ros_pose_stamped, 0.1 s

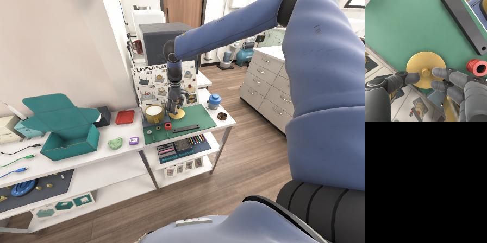R 743 -161 45, 0 0 -100, -70 72 0, 23, tips 0 -25 158, 15 22 160, -15 21 160. Camera 135 -28 559, 68 -20 -71, -28 -96 0
pose: {position: {x: 0.7429, y: -0.1611, z: 0.0446}, orientation: {x: 0.376, y: -0.927, z: -0.001, w: 0.002}}
gripper: {position: 0.0235}
thumb: {thumb_x: 0.0000, thumb_y: -0.0246, thumb_z: 0.1581}
index: {index_x: 0.0152, index_y: 0.0217, index_z: 0.1599}
middle: {middle_x: -0.0152, middle_y: 0.0212, middle_z: 0.1598}

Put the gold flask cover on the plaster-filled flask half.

pose: {position: {x: 0.7429, y: -0.1617, z: 0.0352}, orientation: {x: 0.376, y: -0.926, z: -0.001, w: 0.001}}
gripper: {position: 0.0240}
thumb: {thumb_x: 0.0000, thumb_y: -0.0237, thumb_z: 0.1583}
index: {index_x: 0.0152, index_y: 0.0228, index_z: 0.1599}
middle: {middle_x: -0.0152, middle_y: 0.0230, middle_z: 0.1599}
